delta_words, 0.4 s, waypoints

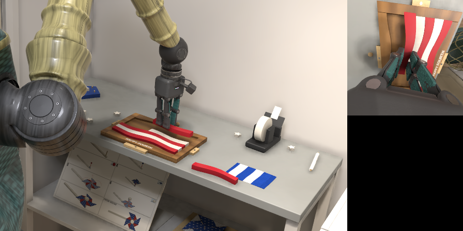R 47 718 1586, 0 100 1, -67 0 -75, 17. Camera 782, 4 40 91, 100 -10 0

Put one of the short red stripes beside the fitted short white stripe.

R left 1 down 22 tipaway 1 ccw 1 close 17
